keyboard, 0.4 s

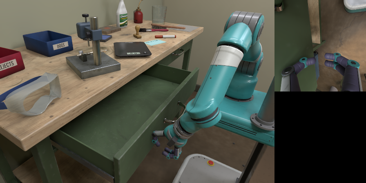R 89 488 450, -39 89 24, 75 46 -47, 18, tips 0 -17 108, 10 16 109, -10 16 109. Camera 502, 1 50 86, 100 -2 0

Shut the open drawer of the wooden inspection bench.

> a71 r1 w45 i4 j6 z2 thumb 0 0 1 middle 0 1 1
